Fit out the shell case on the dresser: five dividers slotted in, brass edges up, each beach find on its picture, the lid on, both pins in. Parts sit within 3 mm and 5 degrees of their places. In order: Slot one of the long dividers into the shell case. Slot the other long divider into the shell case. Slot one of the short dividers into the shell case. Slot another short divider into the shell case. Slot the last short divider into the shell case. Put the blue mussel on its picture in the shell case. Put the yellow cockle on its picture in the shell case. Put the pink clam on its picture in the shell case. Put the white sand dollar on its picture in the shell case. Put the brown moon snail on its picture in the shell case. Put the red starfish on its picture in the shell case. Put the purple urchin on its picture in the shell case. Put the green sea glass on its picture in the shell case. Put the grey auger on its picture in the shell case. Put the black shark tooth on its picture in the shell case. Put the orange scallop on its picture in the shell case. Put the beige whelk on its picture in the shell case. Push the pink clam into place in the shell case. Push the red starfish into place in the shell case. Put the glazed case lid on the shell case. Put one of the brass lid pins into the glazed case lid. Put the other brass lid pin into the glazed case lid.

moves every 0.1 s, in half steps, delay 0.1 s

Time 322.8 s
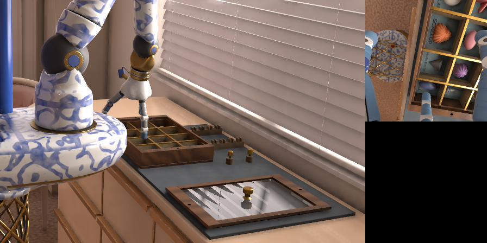C516 R469627681482596520596513524142t500418646i571541647m429541647e473496628

R469500452503420512500
R472504456505426513500
R476512462505438513500
R485532480503464508500
R494552493
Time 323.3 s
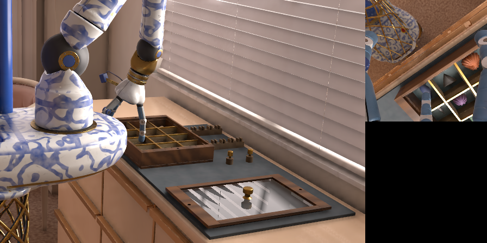C516 R461628668464593504556518581142t500418646i571541647m429541647e483500623

R498548499
R501534498
R504516495500500500500
R509504495
R510500493
